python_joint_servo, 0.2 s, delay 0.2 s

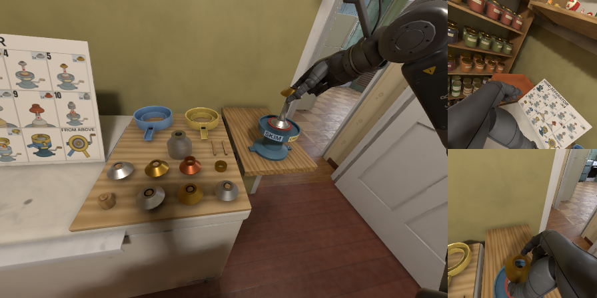R joints 130 71 -71 105 -102 88 -97, 553 -359 203, 37 42 -83, 76 -65 1, 36, tips 15 11 125, 15 79 126, 6 44 67, -10 41 59, -21 40 54. L joints 68 129 29 109 114 -93 112, 257 344 423, 82 -35 -46, -40 -92 -1, 96, tips 15 12 123, 21 -106 124, 4 -106 125, -13 -107 122, -28 -104 102. Torso joints 107. Base. Head -20 24. Camera 228 -32 330, 70 -31 -64, -33 -94 10
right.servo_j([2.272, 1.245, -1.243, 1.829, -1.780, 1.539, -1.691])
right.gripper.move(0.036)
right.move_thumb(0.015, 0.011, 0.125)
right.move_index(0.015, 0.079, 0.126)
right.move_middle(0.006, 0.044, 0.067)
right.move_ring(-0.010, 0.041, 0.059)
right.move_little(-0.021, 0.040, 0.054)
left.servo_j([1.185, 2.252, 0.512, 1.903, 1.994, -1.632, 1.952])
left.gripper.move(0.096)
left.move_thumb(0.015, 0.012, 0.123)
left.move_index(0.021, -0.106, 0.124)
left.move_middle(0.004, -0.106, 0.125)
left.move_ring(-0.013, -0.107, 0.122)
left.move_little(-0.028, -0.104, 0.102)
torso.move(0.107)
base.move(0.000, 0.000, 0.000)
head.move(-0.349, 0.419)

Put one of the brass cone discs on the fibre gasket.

right.servo_j([2.202, 1.296, -1.261, 1.900, -1.810, 1.466, -1.657])
right.gripper.move(0.021)
right.move_thumb(0.014, 0.018, 0.125)
right.move_index(0.015, 0.074, 0.125)
right.move_middle(0.006, 0.045, 0.066)
right.move_little(-0.021, 0.040, 0.055)
